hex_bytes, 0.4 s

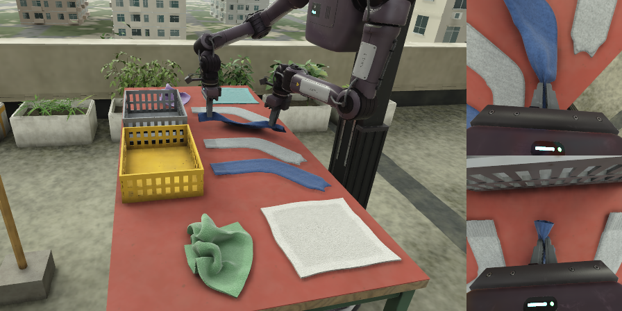R -73 531 1375, 0 100 0, -27 0 96, 4. L 186 530 1310, -13 98 12, 68 0 74, 5. Base. Camera 1391, 2 47 88, 100 -5 0

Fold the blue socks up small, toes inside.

81068E5C480E7F481DFAD72C7275A08008007E5EFC800800800
